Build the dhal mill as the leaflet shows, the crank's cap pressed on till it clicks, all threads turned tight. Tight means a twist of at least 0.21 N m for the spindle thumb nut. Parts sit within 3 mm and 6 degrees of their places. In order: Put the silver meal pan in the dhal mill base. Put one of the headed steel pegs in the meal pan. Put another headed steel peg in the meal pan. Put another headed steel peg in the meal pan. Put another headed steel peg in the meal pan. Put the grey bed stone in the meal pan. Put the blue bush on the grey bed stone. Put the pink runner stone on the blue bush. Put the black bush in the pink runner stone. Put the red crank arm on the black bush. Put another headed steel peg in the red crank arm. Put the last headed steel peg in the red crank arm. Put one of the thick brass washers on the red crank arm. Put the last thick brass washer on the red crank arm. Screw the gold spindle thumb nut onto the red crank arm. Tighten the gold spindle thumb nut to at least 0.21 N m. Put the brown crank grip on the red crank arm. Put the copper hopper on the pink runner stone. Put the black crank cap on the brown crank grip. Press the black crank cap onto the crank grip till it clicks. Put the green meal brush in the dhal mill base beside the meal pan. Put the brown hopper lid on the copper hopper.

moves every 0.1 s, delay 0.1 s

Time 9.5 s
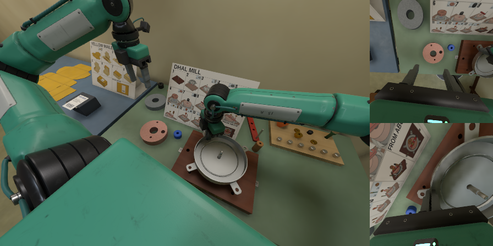C550 R525619328500600498533499406003e606547286 L459567353499600499583500444065e375544334

R500519499
R500516499
R500513499
R500507499
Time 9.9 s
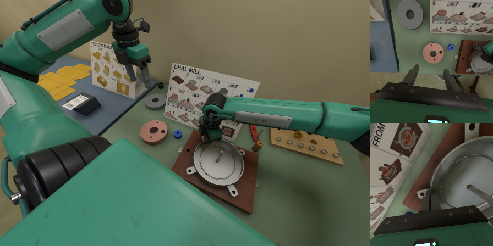C550 R525628328500600498533498406003e605552287 L459567353499600499583500444065e375544334

hold
hold
R500500499501500500517
hold
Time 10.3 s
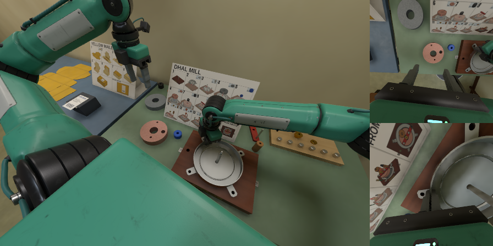C550 R525629328500600499533499406003e605553287 L459567353499600499583500444065e375544334

hold
hold
R501498498
R501489498499500500500
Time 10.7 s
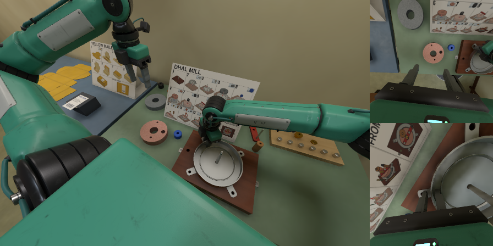C550 R525629328500600499533499406020e606553287 L459567353500600499583500444065e375544334

R504479499
R517472500
R533471501
R545479502500501501500
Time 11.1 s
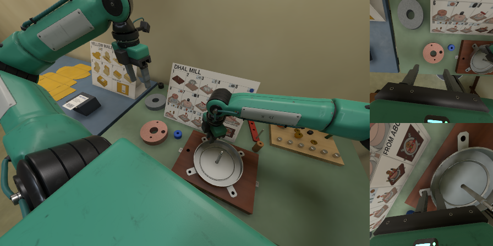C550 R532619328500600499533499406020e611548283 L459567353500600499583500444065e375544334

R551488502
R554493502500501500500
R554493503
R554494503501501500500e526496473
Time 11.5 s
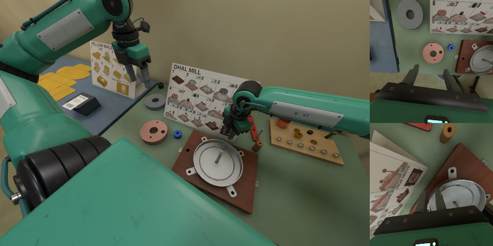C550 R553615330499600499532499405020e624546272 L459567353499600499583500444065e374544334

R554494502
R554493502501501500500
R554493503
R553494503500501500500
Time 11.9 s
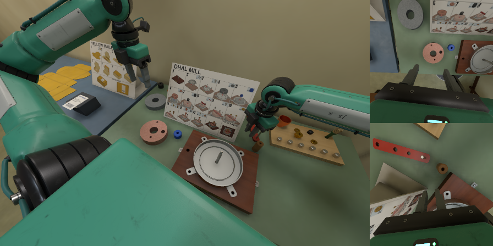C550 R573613332499600500531501405020e632545262 L459566353500600499583500444065e374544334

R553496502
R553501502500501499500
R552507502501501499500
R550516503501501500500
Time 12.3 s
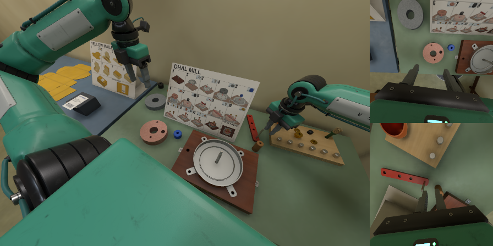C550 R597613334499600500530501404020e640547251 L459566353500600499583500444065e374544334

R547521503e507511490
R540522501
R529516501
R516509500
